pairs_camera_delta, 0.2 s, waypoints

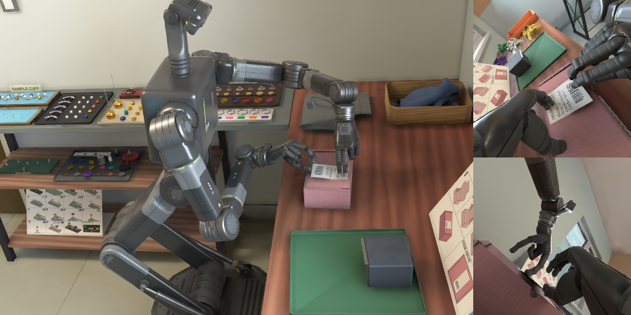R 235 19 1788, 81 54 -25, 33 -76 -56, 20, tips 15 29 124, 23 65 126, 6 65 125, -10 40 66, -21 39 59. L 338 10 1804, 15 74 66, 9 -67 73, 71, tips 15 -4 125, 23 -91 125, 6 -89 125, -10 -40 66, -21 -39 59. Base. Camera 1083, -10 -85 -52

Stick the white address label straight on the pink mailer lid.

R: position x=-7 y=+0 z=+2 rotation rx=+0.0 ry=+0.0 rz=+0.1 grip=+1 thumb thumb_x=-1 thumb_y=-1 thumb_z=+0 index index_x=+0 index_y=+0 index_z=+0 middle middle_x=+0 middle_y=+0 middle_z=+0 ring ring_x=+0 ring_y=+0 ring_z=+0 little little_x=+0 little_y=+0 little_z=+0 | L: position x=+0 y=+6 z=+6 rotation rx=+1.7 ry=-0.2 rz=+0.2 grip=+4 thumb thumb_x=+0 thumb_y=+0 thumb_z=+0 index index_x=+1 index_y=+2 index_z=+0 middle middle_x=+0 middle_y=-8 middle_z=+1 ring ring_x=+0 ring_y=+0 ring_z=+0 little little_x=+0 little_y=+0 little_z=+0 | base forward=+0 left=+0 turn_left=+0.0
